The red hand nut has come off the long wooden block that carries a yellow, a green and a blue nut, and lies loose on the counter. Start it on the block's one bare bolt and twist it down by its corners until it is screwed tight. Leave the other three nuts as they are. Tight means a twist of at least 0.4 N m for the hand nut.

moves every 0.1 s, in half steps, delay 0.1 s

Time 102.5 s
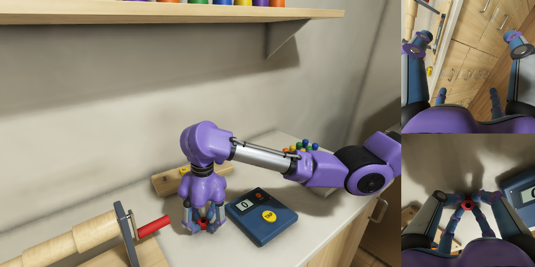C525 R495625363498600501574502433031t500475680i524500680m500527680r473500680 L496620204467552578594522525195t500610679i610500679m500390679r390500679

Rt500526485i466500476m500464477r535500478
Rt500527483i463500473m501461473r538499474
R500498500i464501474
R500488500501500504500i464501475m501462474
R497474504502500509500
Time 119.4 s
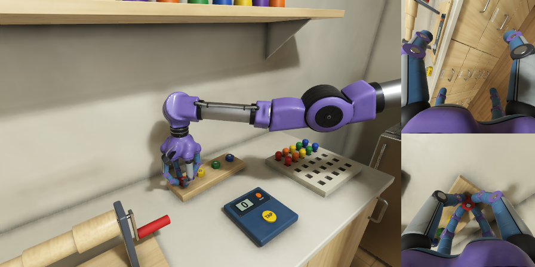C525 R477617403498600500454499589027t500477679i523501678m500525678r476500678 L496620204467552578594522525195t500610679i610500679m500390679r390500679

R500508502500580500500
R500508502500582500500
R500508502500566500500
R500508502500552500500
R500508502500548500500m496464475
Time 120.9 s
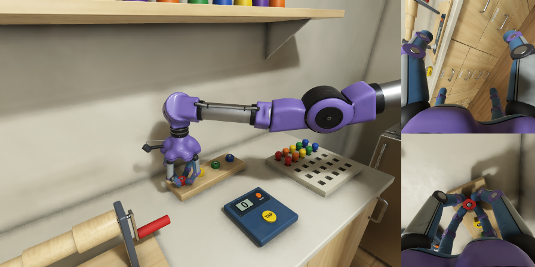C525 R477617403497600500550501586028t500477679i526497679m508525678r480504677 L496620204467552578594522525195t500610679i610500679m500390679r390500679

Rt500496500i504499500m500504500r496501500
R502502498500522500500t500492499i507500499m498508499r492500499
R502500500498560500500t500491499i507501499m495509500r490498500
R498500502498572502500t500495500i504502500m494506501r493497501
R491498504501544506500i500502500m495500501
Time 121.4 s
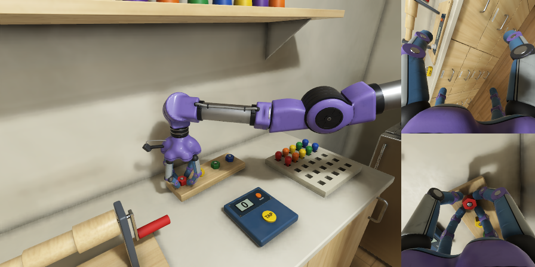C525 R477617403498600500562501579044t500469678i533498678m505532678r472503677 L496620204467552578594522525195t500610679i610500679m500390679r390500679

R483500505504514513500r499498501
R472498509506502520500i498501500
R465496511508500522500
R461496513510498524500
R461496513509498526500
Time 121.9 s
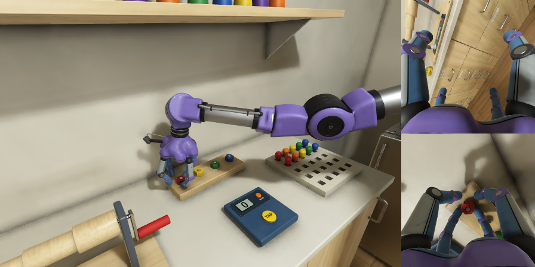C525 R471616405485599505576508565047t500467679i533500678m501534679r465500680 L496620204467552578594522525195t500610679i610500679m500390679r390500679

R463496513508500524500m499497499r505501498
R465498513506500520500
R472500509504500511500m499499500
R483500505r500500501
hold
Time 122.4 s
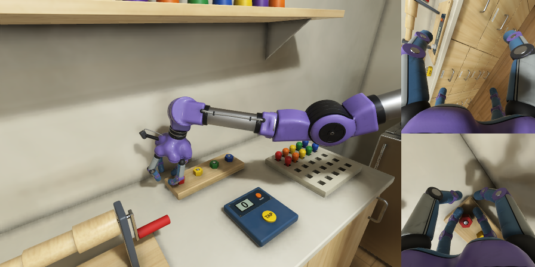C525 R461615408469594511573517566044t500467679i532500679m500531678r469500678 L495620204467552578594522525195t500610679i610500679m500390679r390500679

R498500500
R500502500500500502500
hold
hold
R502484498t500491500i510500500m500510500r490500499
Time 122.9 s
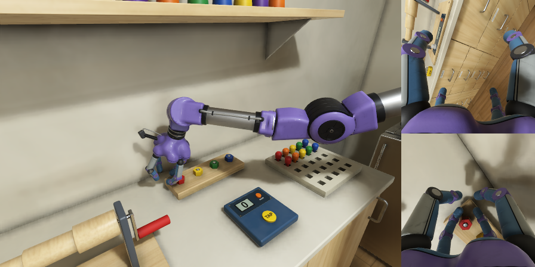C525 R460615409468594511573518566045t500467679i532500679m500532679r468500679 L496620204467552578594522525195t500610679i610500679m500390679r390500679

R504464499t500490500
R511434498t500492500
R515412495
R520400494
R522404494
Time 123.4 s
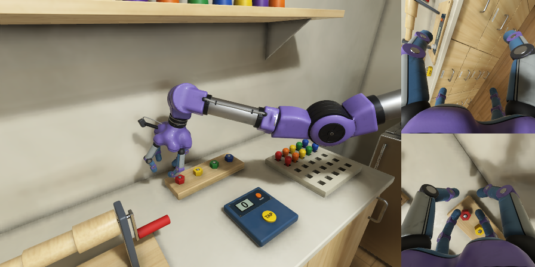C525 R462602408467594511573518566064t500458679i542500679m500541679r459500678 L495620204467552579594522525195t500610679i610500679m500390679r390500679

R519422496
R515444497
R509470498
hold
hold
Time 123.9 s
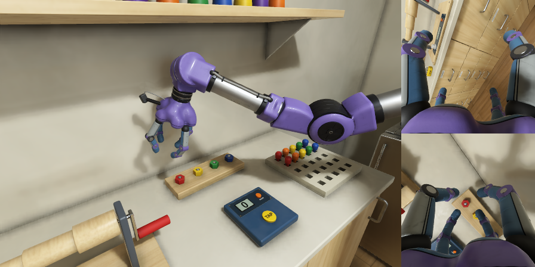C525 R467584407467594511573518566064t500458679i542500679m500542679r458500678 L495620204467552579594522525195t500610679i610500679m500390679r390500679

hold
R520502502502494498500t500505500i496500500m500495500r504500500
R540504504506488499500
R562510506508482500500t500505500i496500500r504500500
R576514507508478500500t500505500i496500500m500495500r504500500
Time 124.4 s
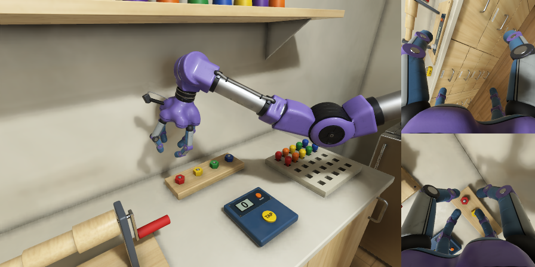C525 R471584407467594511570516569058t500461679i540500679m500539679r461500679 L496620204467552578594522525195t500610679i610500679m500390679r390500679

R582518508511476498500t500505500i496500500m500495500r504500500
R582522508511476498500t500505500i496500500m500495500r504500500
R580526508511476496500t500505500i496500500m500495500r504500500
R580530510511474496500t500505500i496500500m500495500r504500500
R578534509511472496500t500505500i496500500m500495500r504500500
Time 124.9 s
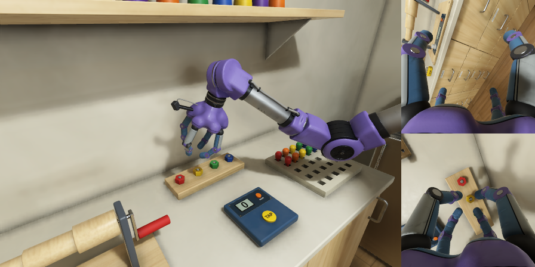C525 R492589409464592514554508584044t500469679i534500679m500532679r466500679 L496620204467552579594522525195t500610679i610500679m500390679r390500679

R576538507511472496500t500505500i495500500m500495500r504500500
R572544506511470498500t500505500i495500500m500495500r504500500
R568548507511470498500t500505500i495500500m500495500r504500500
R564552506507480497500t500505500i495500500m500494500r504500500
R558558505t500505500i495500500m500494500r505500500
